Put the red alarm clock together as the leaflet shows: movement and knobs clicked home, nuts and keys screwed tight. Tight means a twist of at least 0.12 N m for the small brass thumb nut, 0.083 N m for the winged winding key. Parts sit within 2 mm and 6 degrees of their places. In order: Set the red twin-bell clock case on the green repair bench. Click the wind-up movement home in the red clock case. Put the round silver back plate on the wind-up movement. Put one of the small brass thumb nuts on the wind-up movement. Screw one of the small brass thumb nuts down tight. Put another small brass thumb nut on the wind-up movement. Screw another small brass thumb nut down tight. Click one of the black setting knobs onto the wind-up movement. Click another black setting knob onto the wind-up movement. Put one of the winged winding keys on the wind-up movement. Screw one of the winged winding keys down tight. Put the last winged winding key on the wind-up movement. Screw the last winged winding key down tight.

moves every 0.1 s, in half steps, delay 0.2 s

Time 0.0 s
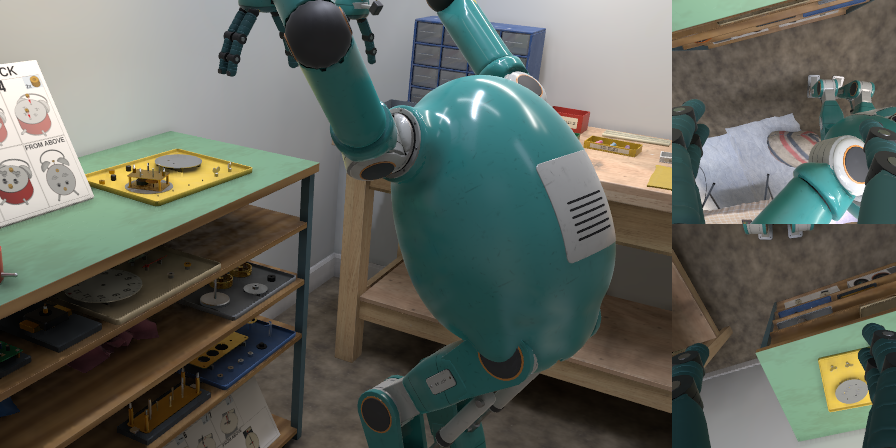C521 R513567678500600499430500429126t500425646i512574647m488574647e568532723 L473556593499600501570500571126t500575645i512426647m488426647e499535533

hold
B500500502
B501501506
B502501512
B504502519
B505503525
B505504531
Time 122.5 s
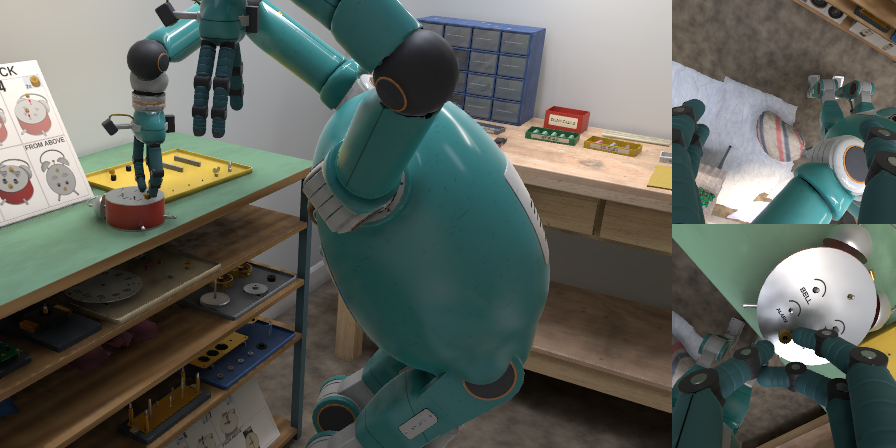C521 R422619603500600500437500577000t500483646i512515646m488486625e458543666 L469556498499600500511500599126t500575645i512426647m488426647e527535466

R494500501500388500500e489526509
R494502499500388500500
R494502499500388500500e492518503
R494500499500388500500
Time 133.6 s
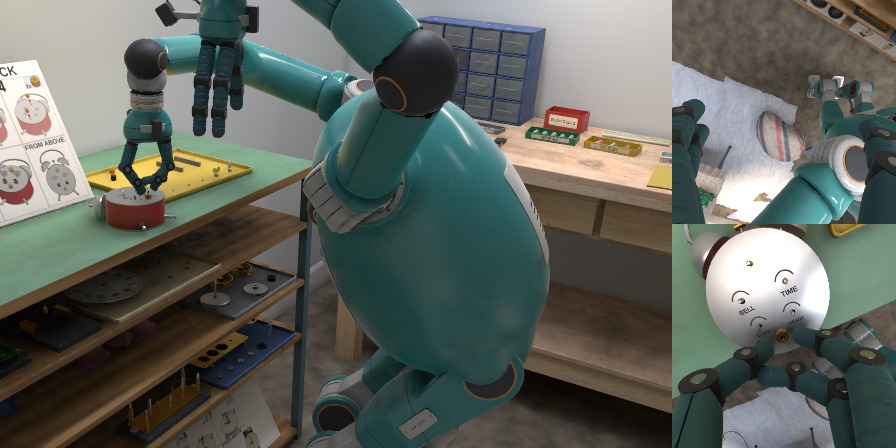C521 R423619601500600500562500579001t500483646i512515647m488487625e449568670 L469556498499600500511500599126t500575645i512426647m488426647e527535466

R500512500
R500508500
hold
R500502500
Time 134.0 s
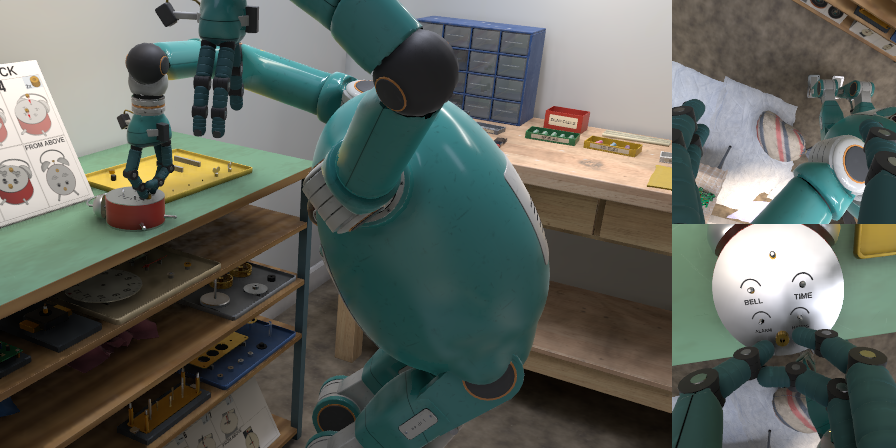C521 R423621601500600500558500581001t500483646i512515647m488487625e449569670 L469556498499600500511500599126t500575645i512426647m488426647e527535466

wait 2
Rt500512498i500491499
Rt500525489i500479490
hold
Rt500524486i500481489
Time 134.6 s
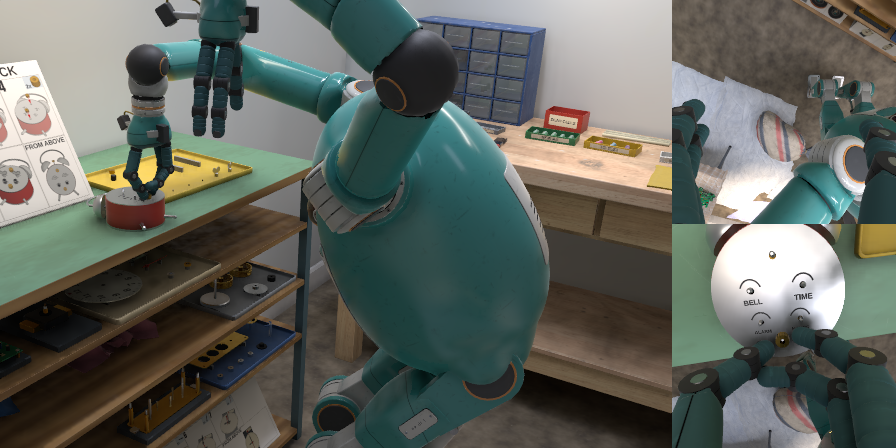C521 R423621601500600500558500581000t500486646i512511646m488487626e449570670 L469556498499600500511500599126t500575645i512426647m488426647e527535466

Rt500529479i500478487
Rt500529477
Ri500478487
hold
Rt500528478i500476486
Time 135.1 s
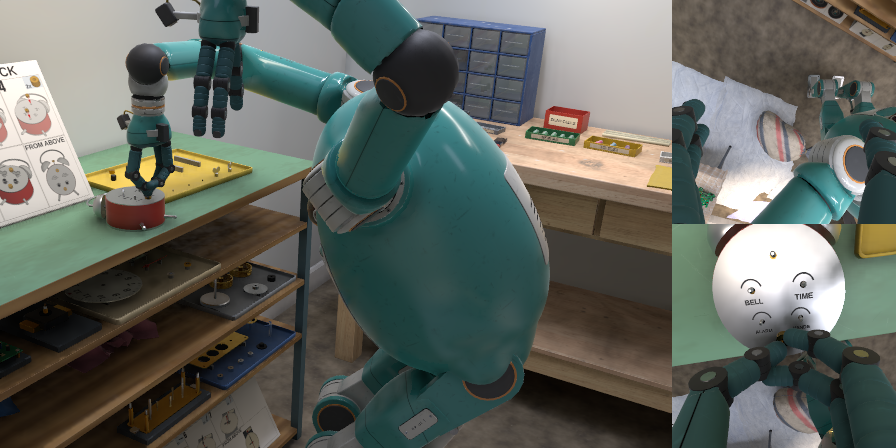C521 R423621601500600500558500581000t500494642i512509645m488489626e449569670 L469556498499600500511500599126t500575645i512426647m488426647e527535466

Ri500475486
hold
hold
R498508500500510500500
R496512497500528500500
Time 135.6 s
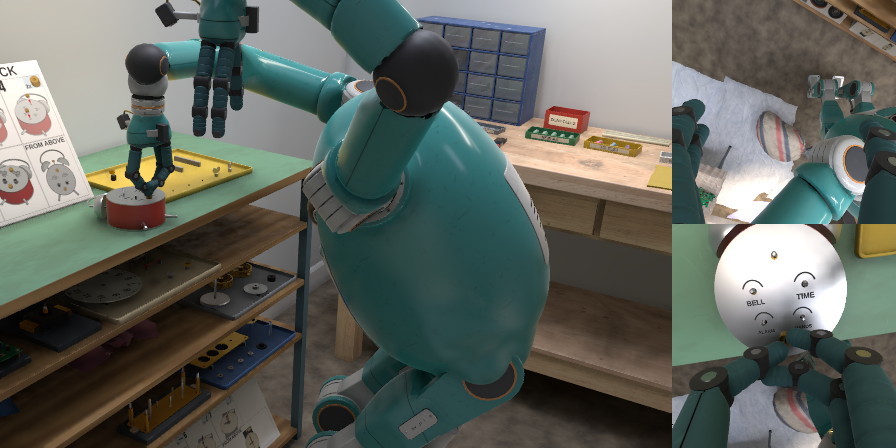C521 R423621601500600500559500581000t500495642i512510645m488489626e449569670 L470556498499600500511500599126t500575645i512426647m488426647e527535466

R494512497500562500500e501492496
R492512497500592500500e501492496
R492512499498608500500e502492500
R492512501498610500500e502492500
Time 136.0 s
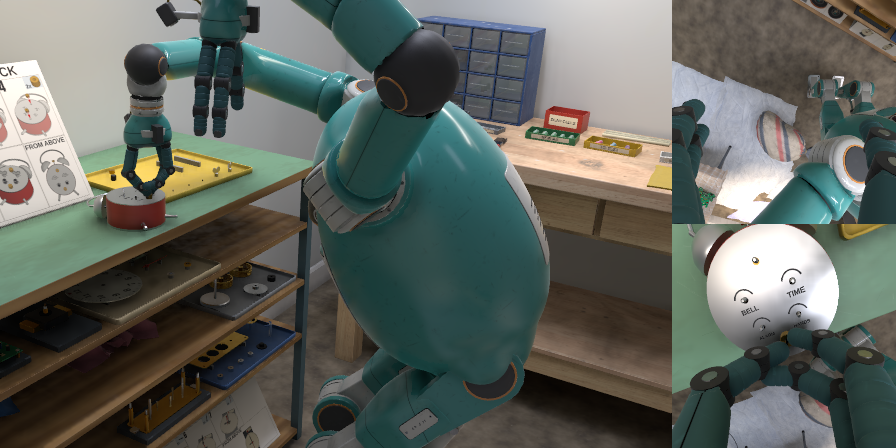C521 R422621600500600501586499551000t500496642i512511645m488489626e449568669 L470556498499600500511500599126t500575645i512426647m488426647e527535466

R492512501498612502500e502492500
R494512501500612502500e503494504
R494512503500612502500e504490503
R496512503498612500500
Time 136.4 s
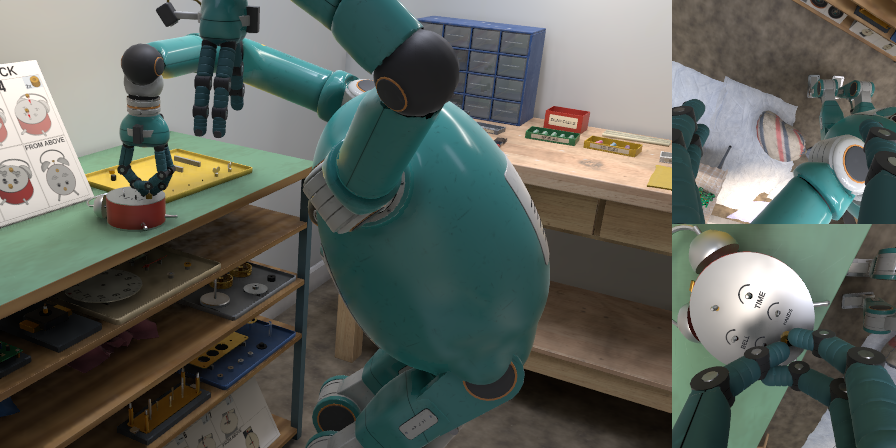C521 R421621601500600501596500472000t500496642i512511644m488489626e449565669 L470556498499600500511500599126t500575645i512426647m488426647e527535466

R496512503498612500500
R497512504500612502500e504490503
R497510504500610502500e505488505
R499512504500612502500e504488501
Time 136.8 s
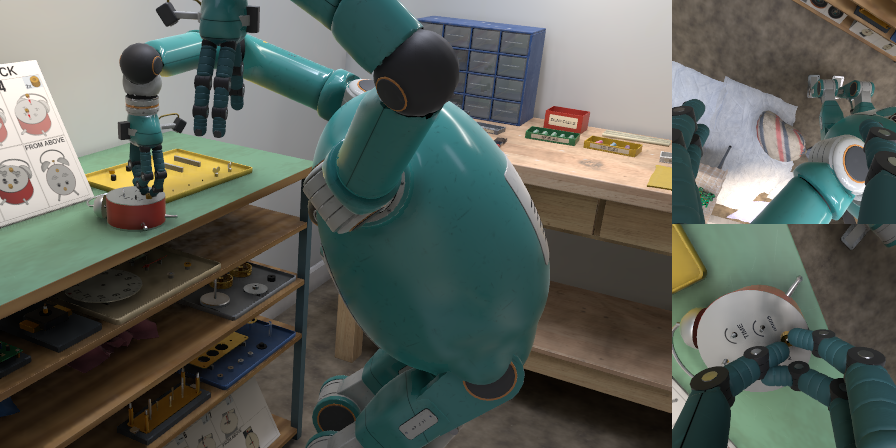C521 R420621602500600500536500407000t500496642i512511645m488489626e450562670 L470556498499600500511500599126t500575645i512426647m488426647e527535466

R499512504500612500500e506486503
R502510502500612500500e506486503
R502510502500612502500e506488503
R502510500500612502500e506486501
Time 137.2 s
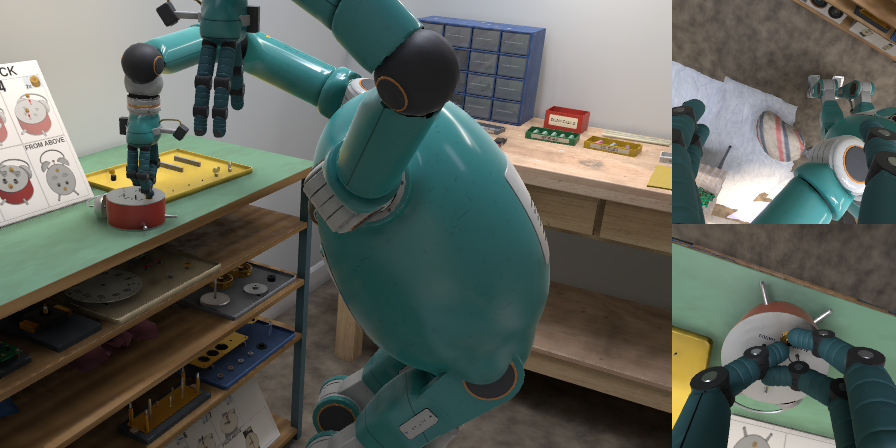C521 R421621603501600500456500410000t500496642i512511645m488489626e452559671 L470556498499600500511500599126t500575645i512426647m488426647e527535466

R504510503500612500500e506484499
R504510501500612500500e504484497
R504510499500610500500e505484495
R504510499500610500500e505484495
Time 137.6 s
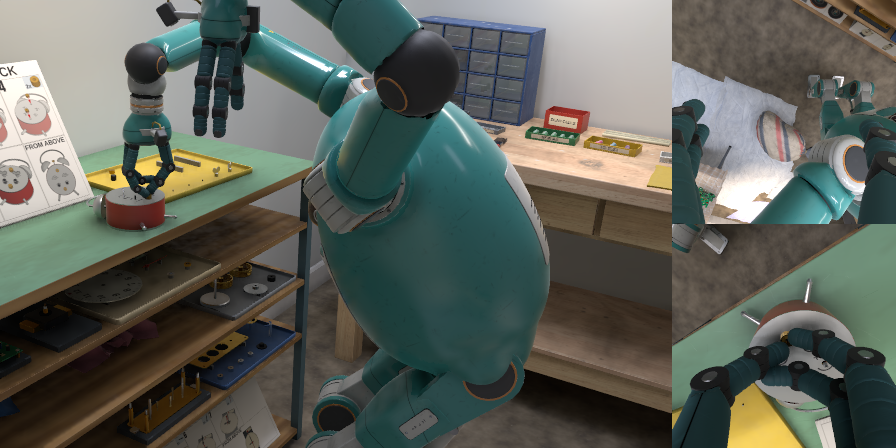C521 R422621603500600500404500471000t500496642i512511645m488489626e453555671 L470556498499600500511500599126t500575645i512426647m488426647e527535466

R504510499500612500500e505482493
R503510496500612498500e503484490
R503510496500612498500e505482491
R503510496500612500500e504482486
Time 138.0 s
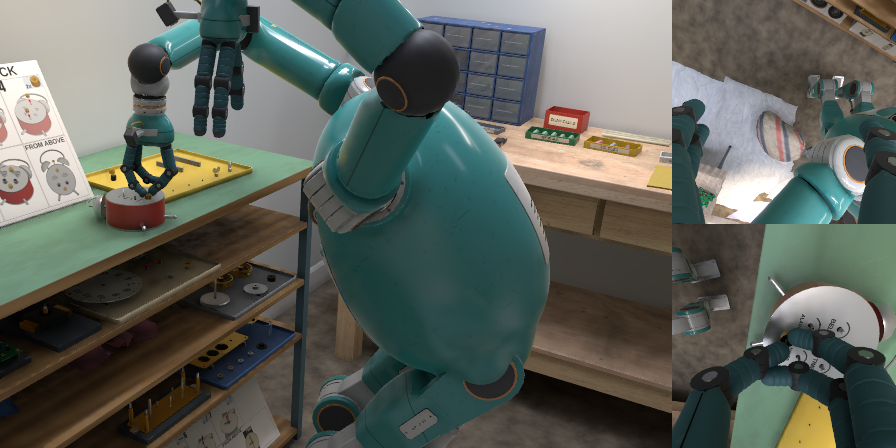C521 R423621603500600500413500549000t500496642i512511645m488489626e455551669 L470556498499600500511500599126t500575645i512426647m488426647e527535466

R501506496502612500500e506478485
R501502496500604498500
R500502498500568498500
R500502500
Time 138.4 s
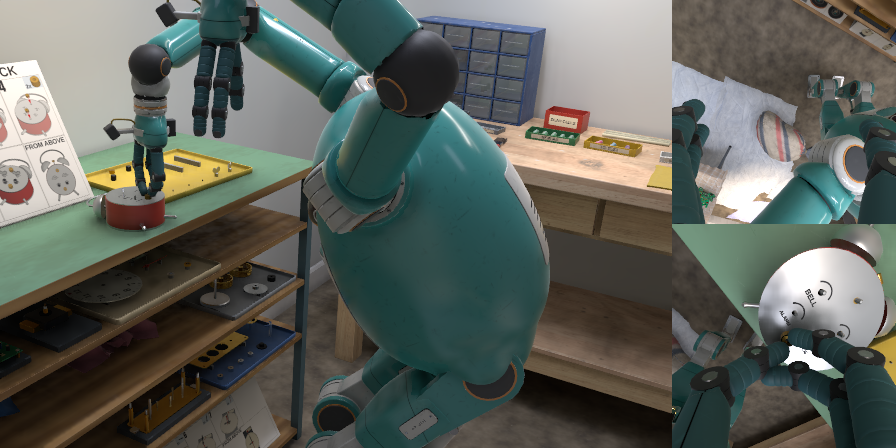C521 R423621602500600500465500594000t500496642i512511645m488489626e456546667 L470556498499600500511500599126t500575645i512426647m488426647e527535466

hold
hold
Rt500492500i500505500
Rt500479502i500508500
Rt500480502i500511500
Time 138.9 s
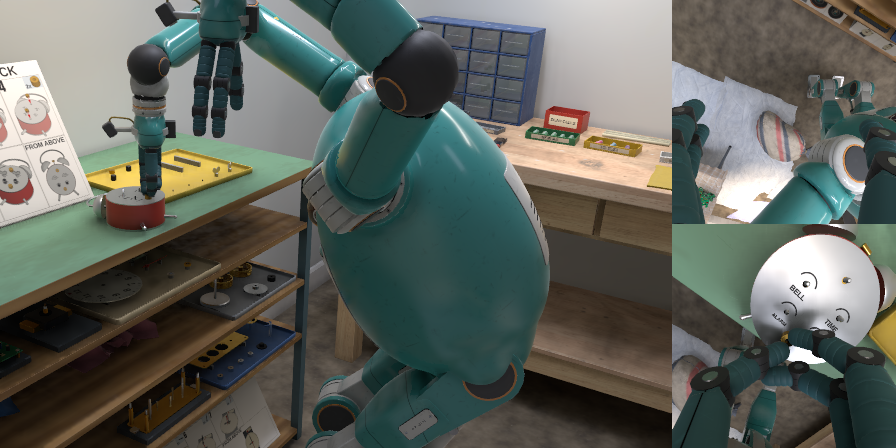C521 R423621602500600501476499597000t500494641i512511644m488488626e456546666 L469556498499600500511500599126t500575645i512426647m488426647e527535466

Rt500488502i500512501
Rt500502501i500501501
Rt500508501i500495502
Rt500508500i500489502
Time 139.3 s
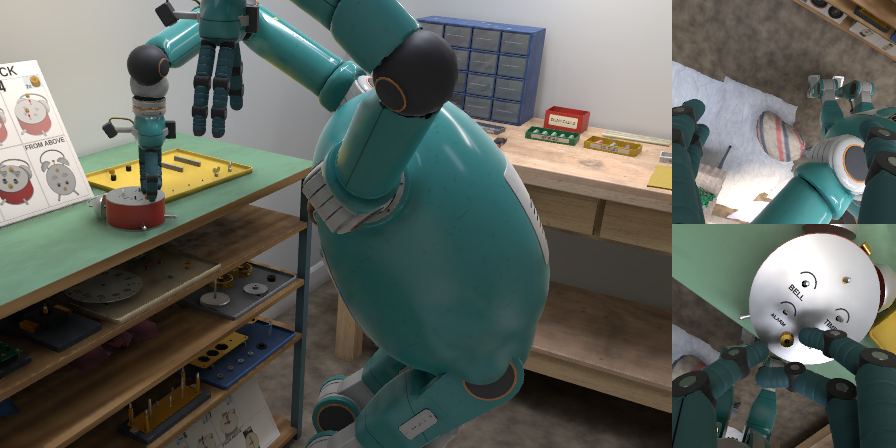C521 R423621602500600501476500597005t500481644i512521645m488486625e456546666 L469556498499600500511500599126t500575645i512426647m488426647e527535466

hold
Ri500496500
Rt500501500i500499499
Rt500499501i500501498
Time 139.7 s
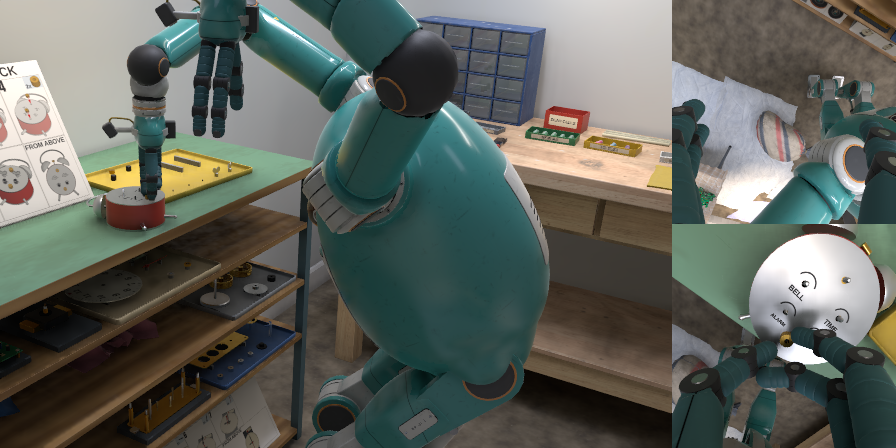C521 R423621602500600501476500597000t500486644i512514647m488486625e456546666 L469556498499600500511500599126t500575645i512426647m488426647e527535466

Ri500501498
Ri500502498
R500494500i500501499
R500486500500494500500i500500501
R499486504500454502500
R497494510500412502500t500501500e498512514
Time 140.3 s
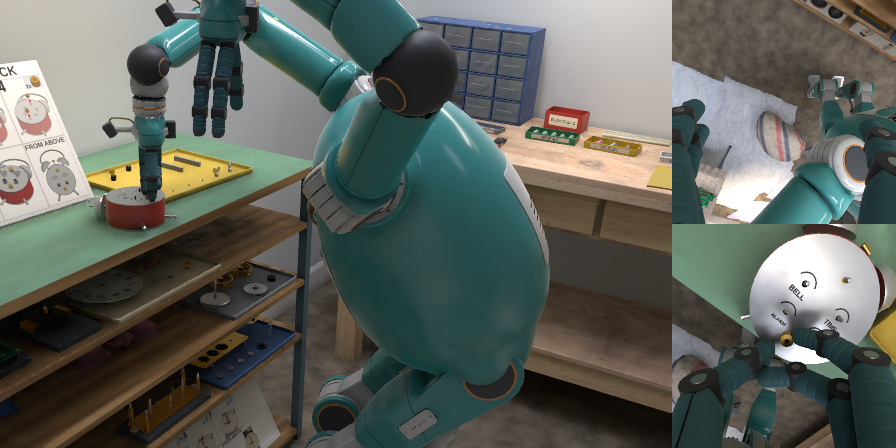C521 R423620602501600501475500597000t500484646i512515645m488487625e456546666 L469556498499600500511500599126t500575645i512426647m488426647e527535466

R497498510500392500500e496518516
R495498505500388500500e492522511
R494500503500388498500
R494502501502388500500e491522505
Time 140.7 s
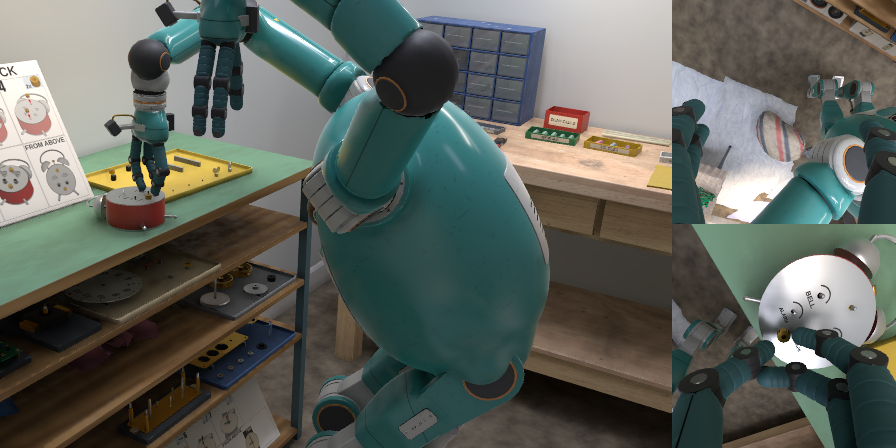C521 R423619603500600500422500563000t500483646i512515646m488487625e456549669 L469556498499600500511500599126t500575645i512426647m488426647e527535466

R494502501502386500500
R494500499500386500500
R494500497500388500500e494518503
R496500497502388500500
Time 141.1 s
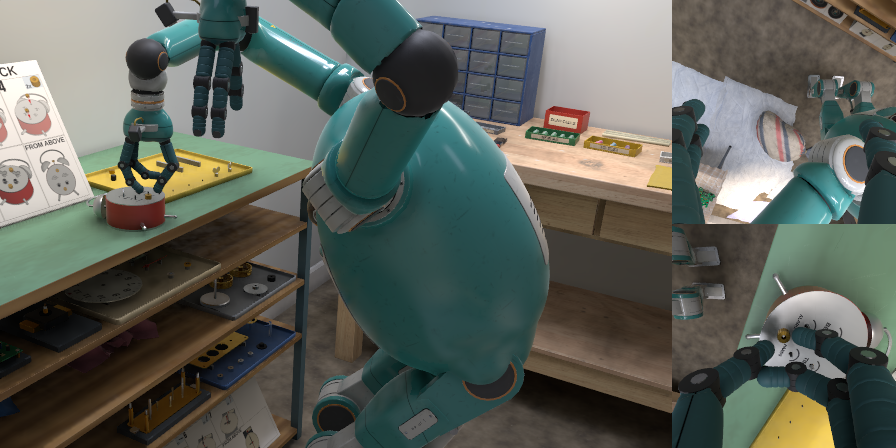C521 R421619603500600500401500484000t500483646i512515646m488487625e454555671 L469556498499600500511500599126t500575645i512426647m488426647e527535466

R497500496502388500500
R497500494500388500500e492516497
R497500494500388500500
R499500494502388500500
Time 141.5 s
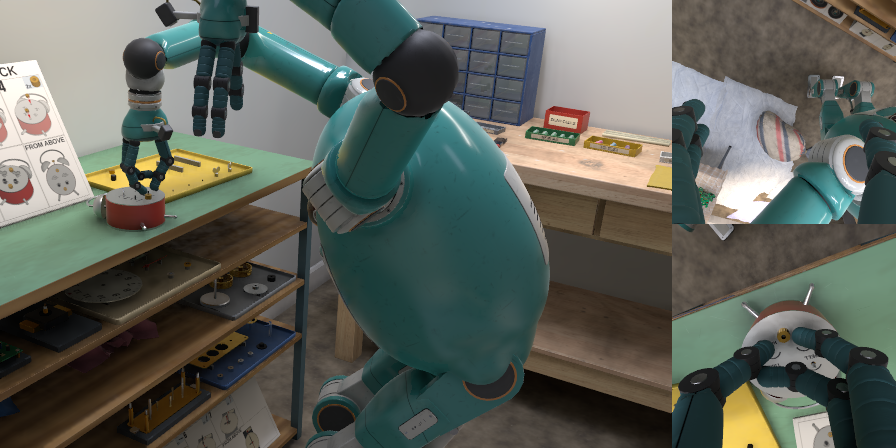C521 R420619602500600499454499411000t500483646i512515646m488487625e452558670 L469556498499600500511500599126t500575645i512426647m488426647e527535466

R501502494502388500500e494514497
R501500494502388500500
R503500496502388500500
R504500497500388500500e496512499
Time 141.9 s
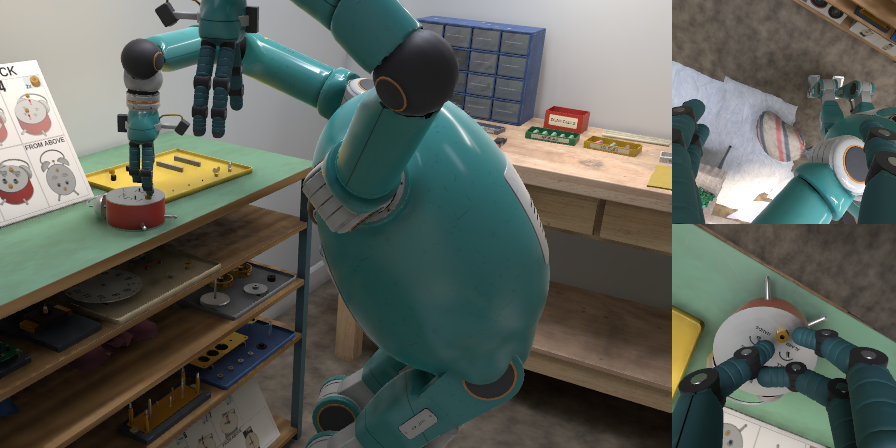C521 R420619601500600500535500406000t500483646i512515646m488487625e450562669 L469556498499600500511500599126t500575645i512426647m488426647e527535466

R504500497500386500500
R504500497502388500500
R506502499502388500500e496514499
R506500499500388500500
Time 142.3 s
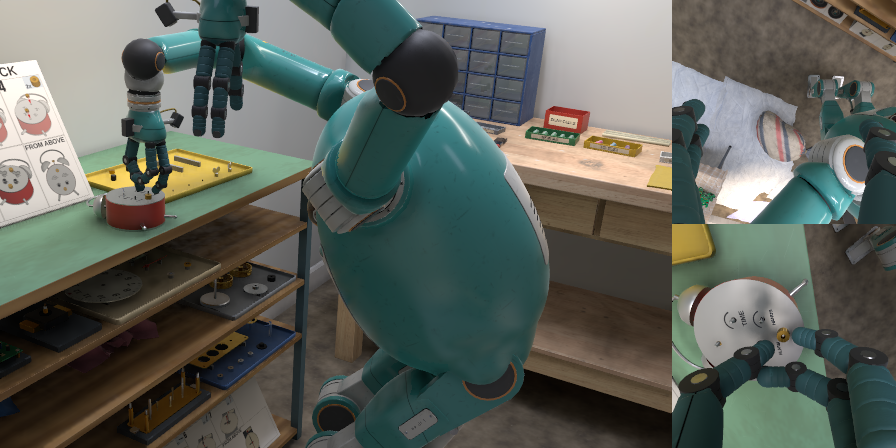C521 R421619600500600500589500455000t500483646i512515646m488487625e449565669 L470556498499600500511500599126t500575645i512426647m488426647e527535466

R506500501500388500500e499508504
R506500503502388500500
R503500504502388500500
R503502504500396500500
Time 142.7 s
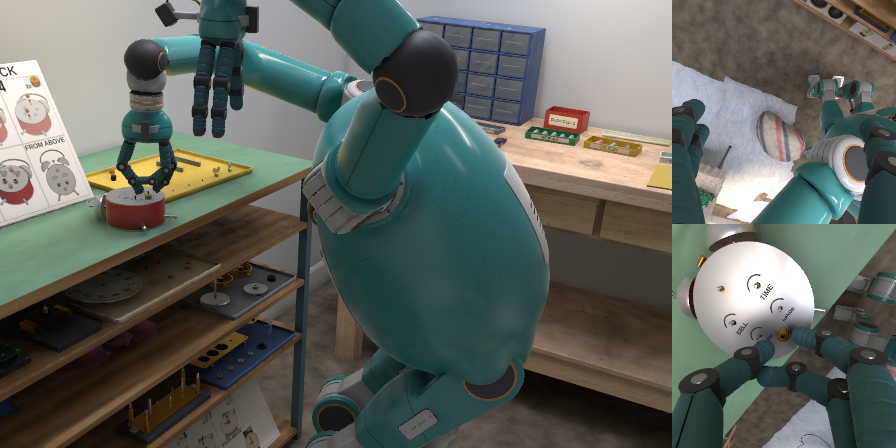C521 R422619600500600500589500545000t500483646i512515646m488487625e449567670 L470556498499600500511500599126t500575645i512426647m488426647e527535466

R502506502500434500500
R502512502500476500500e500500500
R500512500e500500500
R500508500500500500500e500500500
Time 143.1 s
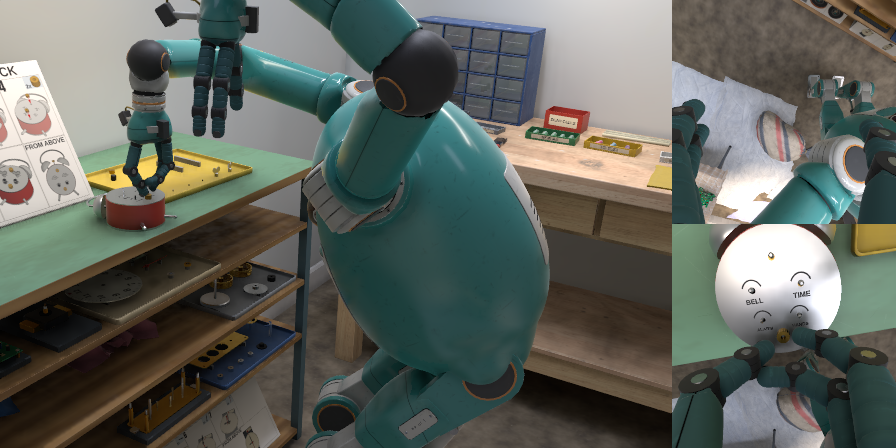C521 R423620601500600500556500583000t500483646i512515646m488487625e449570671 L469556498499600500511500599126t500575645i512426647m488426647e527535466

Re498504498
hold
hold
hold
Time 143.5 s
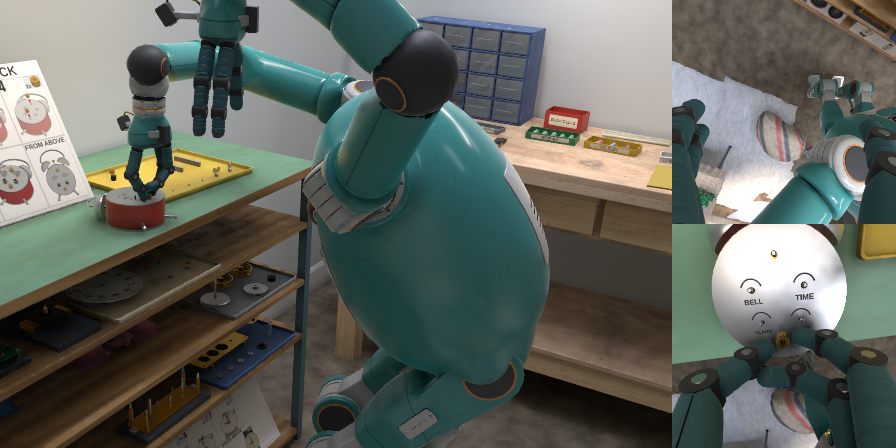C521 R423621601500600500556500583000t500483646i512515646m488487625e449571671 L469556498499600500511500599126t500575645i512426647m488426647e527535466

Rt500521492i500480490
Rt500524489i500479489
Ri500481490
Rt500526484i500479487
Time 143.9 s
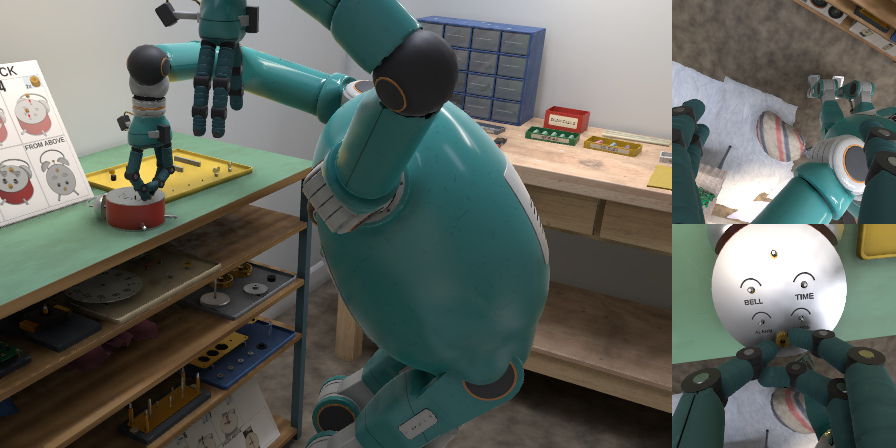C521 R423621601500600500556500583000t500493643i512508643m488489626e449570671 L470556498499600500511500599126t500575645i512426647m488426647e527535466

Rt500528480
hold
Ri500477486
hold
Ri500475485
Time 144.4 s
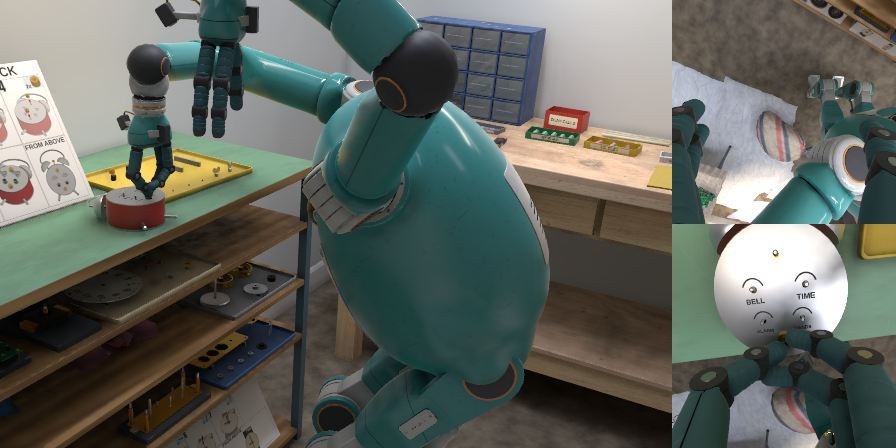C521 R423621601500600500556500583000t500495643i512510644m488489626e449570671 L469556498499600500511500599126t500575645i512426647m488426647e527535466

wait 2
R498508498500512500500
R495512495500528500500
R495512495500562500500
R492512497498592500500e502492500
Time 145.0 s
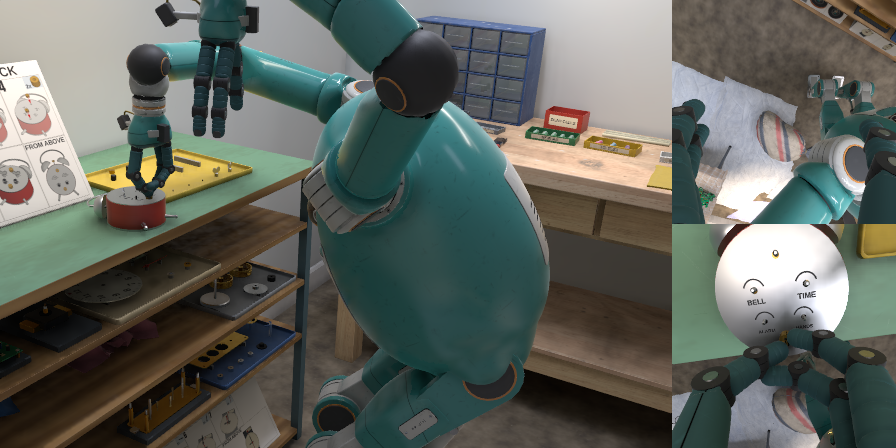C521 R423621600500600500564500577000t500496642i512512643m488489627e448570670 L470556498499600500511500599126t500575645i512426647m488426647e527535466

R492512499498608500500e501490496
R492510499498612500500e502492500
R494510501498612500500e502496502
R494510501498610500500e502492500
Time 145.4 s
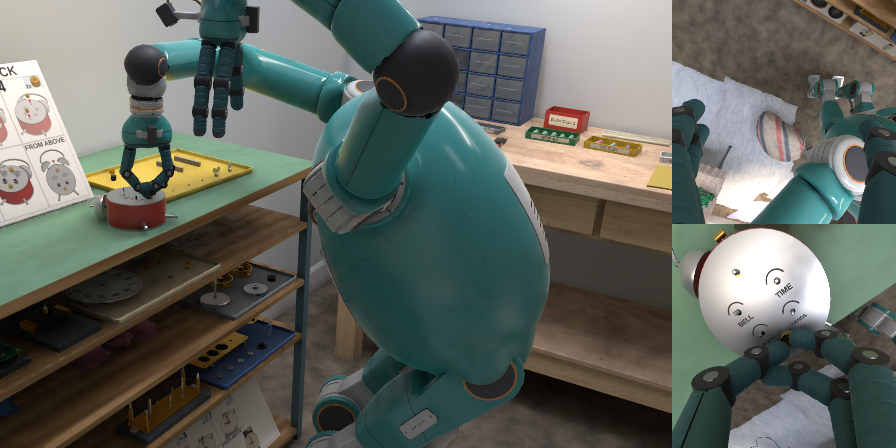C521 R421621600500600500597500524000t500496642i512512643m488489627e449568669 L470556498499600500511500599126t500575645i512426647m488426647e527535466

R496510501498612500500e502492500
R496510501498614500500e504490503
R497510504498612500500
R499510504498612500500
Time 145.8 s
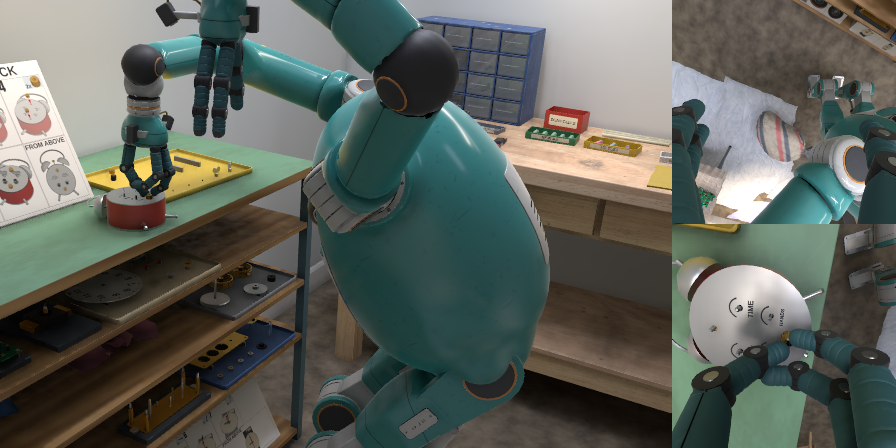C521 R420621601500600500584500445000t500496642i512512643m488489626e450565670 L470556498499600500511500599126t500575645i512426647m488426647e527535466

R499510504498610500500e505488505
R501510504498612500500
R501510504500612500500
R502510502500612500500
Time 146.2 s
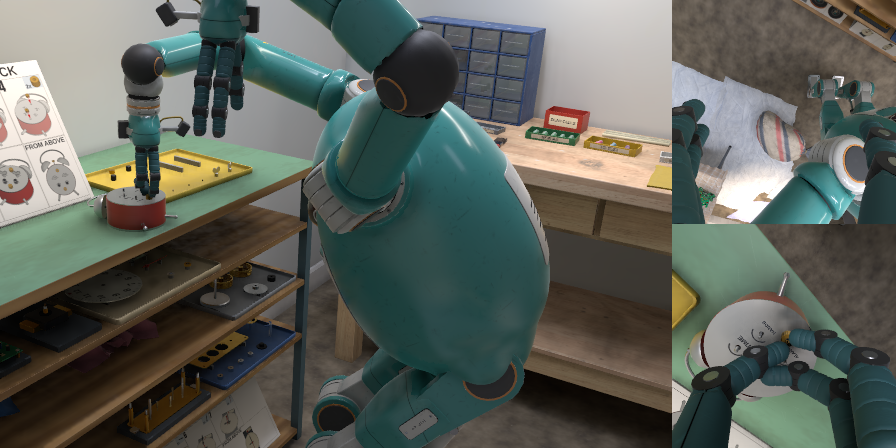C521 R420621603500600500507500400000t500496642i512512643m488489626e451562671 L470556498499600500511500599126t500575645i512426647m488426647e527535466

R504510503498612500500e506486503
R504510501498612500500e506480499
R504510501500612500500
R504510501500612500500
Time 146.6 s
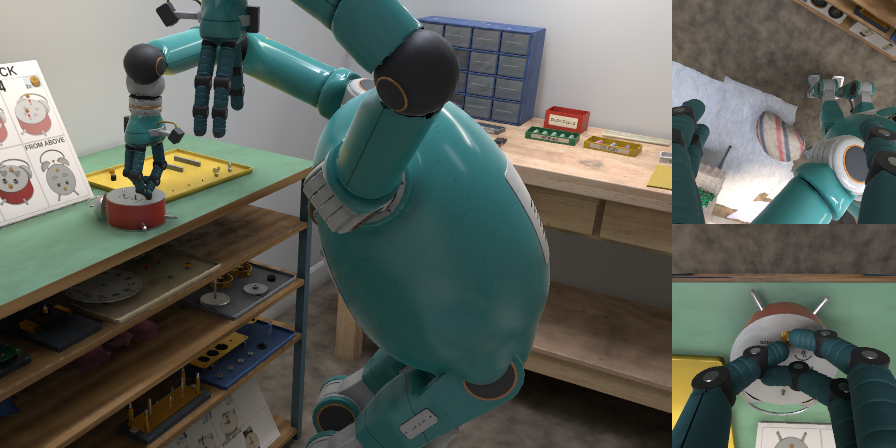C521 R421621603500600499432499427000t500496642i512512643m488489626e452559671 L470556498499600500511500599126t500575645i512426647m488426647e527535466

R504510499500612500500e504488499
R504510499498612500500e505482495
R503510496498612500500e505484495
R503510496500612500500e503486492
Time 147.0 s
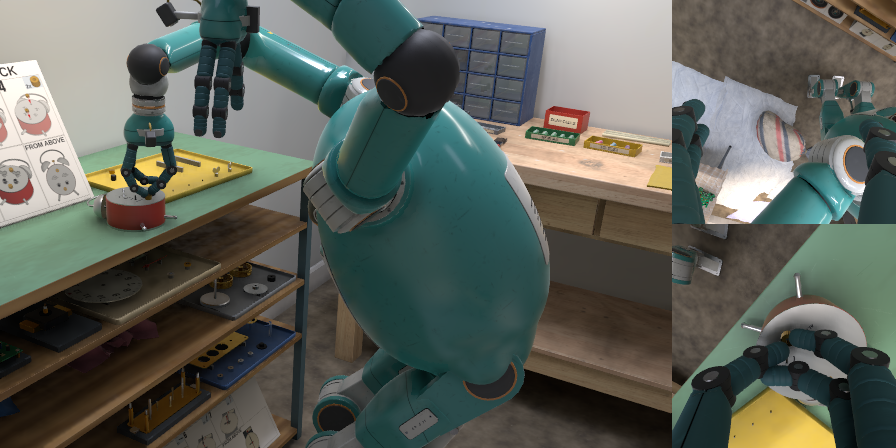C521 R422621603500600500400500490000t500496642i512512643m488489626e453555671 L470556498499600500511500599126t500575645i512426647m488426647e527535466

R503510496500612498500e504482488
R501510496500612498500e504482488
R499506496500614500500e504480486
R499502496500604500500
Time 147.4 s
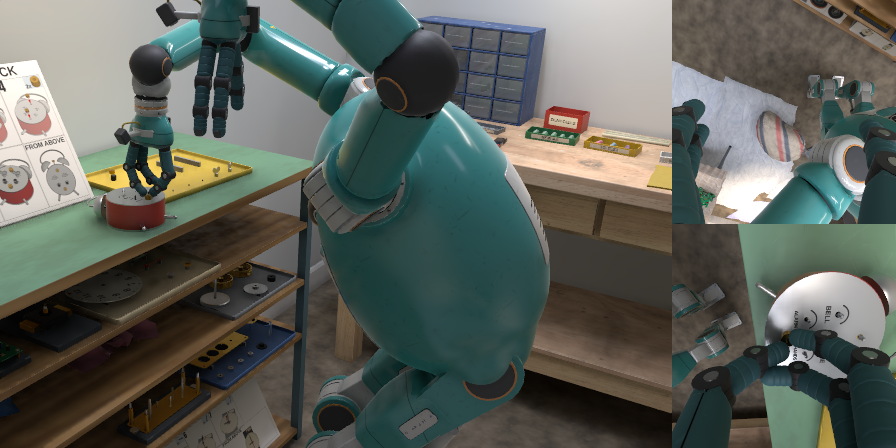C521 R423621602500600499425500566000t500496642i512512643m488489626e455551669 L470556498499600500511500599126t500575645i512426647m488426647e527535466

R498502498500566500500
R500502500500526500500
hold
hold
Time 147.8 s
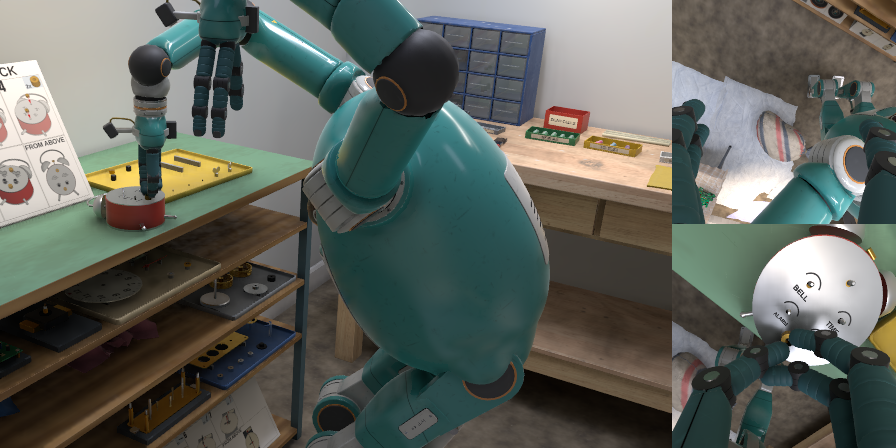C521 R423621601500600500475500597000t500496642i512512643m488489627e455549667 L469556498499600500511500599126t500575645i512426647m488426647e527535466

Rt500508495i500493497
Rt500479504i500506502
Rt500480502i500509502
Rt500480502i500513503
Rt500497500i500506502
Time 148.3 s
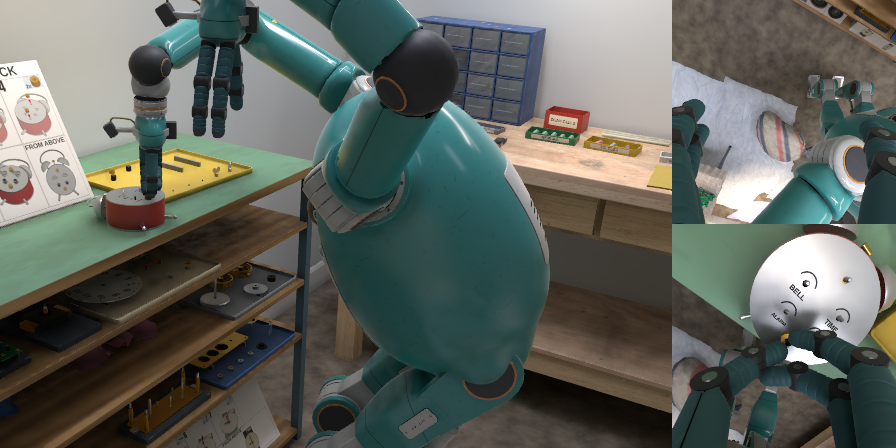C521 R423622601500600500476500597004t500481644i512517645m488486625e455549668 L469556498499600500511500599126t500575645i512426647m488426647e527535466

Rt500508499i500498501
Rt500510499i500492501
Rt500506501i500491501
Rt500501501i500495500
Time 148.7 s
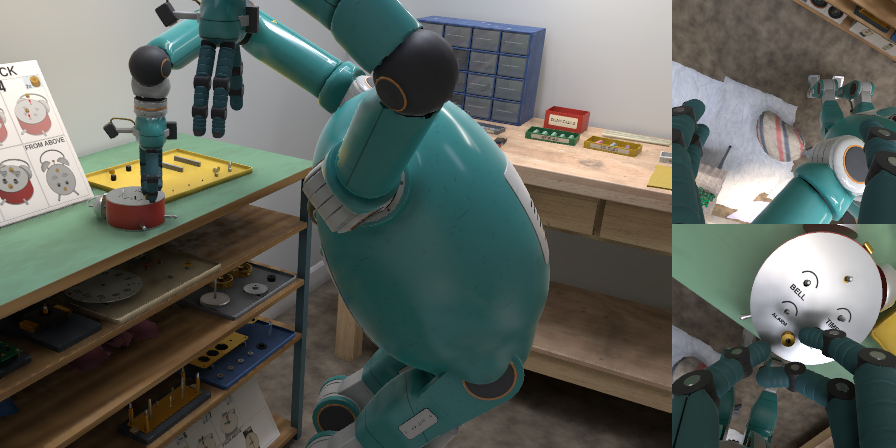C521 R423622601500600500476500597001t500484644i512518646m488486625e455549668 L469556498499600500511500599126t500575645i512426647m488426647e527535466

Rt500500501i500498500
Ri500499499
Ri500499498
R500498498
R500492498i500498498
R500486500500492500500
R497486506500450498500i500499500
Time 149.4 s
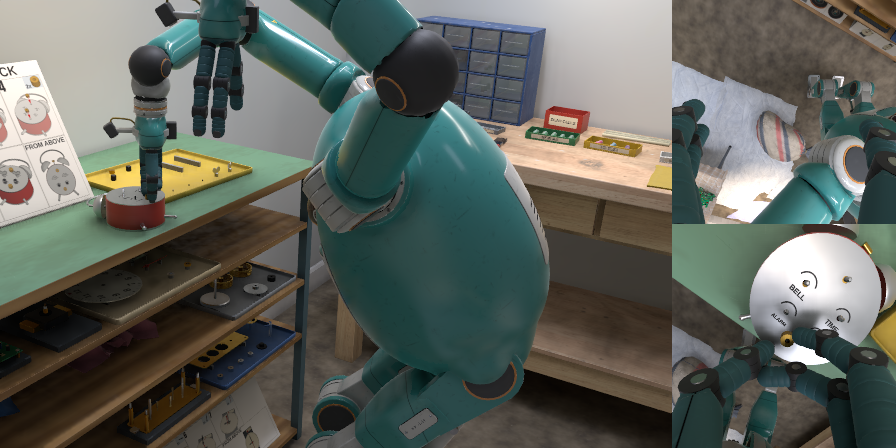C521 R423621601500600500476500597001t500483646i512515645m488487625e455548667 L469556498499600500511500599126t500575645i512426647m488426647e527535466

R494492511500406498500i500501501e498514514
R495498509500386500500i500501502e498518516
R495500505500384500500e495520509
R496500503500384500500
